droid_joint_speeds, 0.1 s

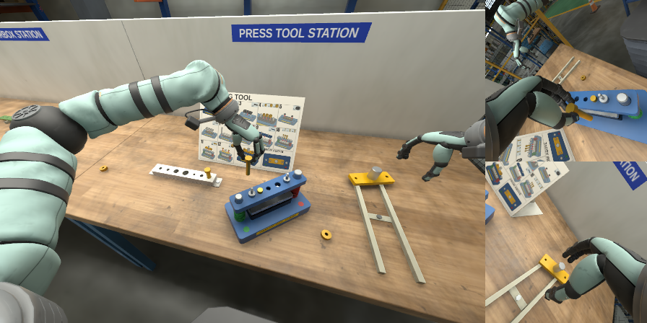R joints 69 86 -46 109 104 -78 51, 523 -301 220, 0 0 -100, 97 26 0, 61, tips 12 3 104, 20 76 106, 5 76 106. L joints 91 63 -66 99 145 -78 -20, 469 97 219, -1 -2 -100, 7 100 -2, 13, tips 13 -27 104, 21 -53 105, 5 -52 105. Torso joints 246. Base. Camera 142 21 517, 70 20 -68, 24 -97 -3

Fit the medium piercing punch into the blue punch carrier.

[0.01, 0.01, 0.00, 0.01, 0.01, -0.01, 0.01, 0.25, 0.000, 0.000, 0.000, 0.000, 0.000, 0.000, 0.000, 0.000, 0.000, 0.09, -0.48, -0.11, -0.16, -0.03, 0.04, -0.11, 1.00, 0.000, 0.000, 0.000, 0.000, 0.000, 0.000, 0.000, 0.000, 0.000, -0.003, 0.000, 0.000, 0.00]
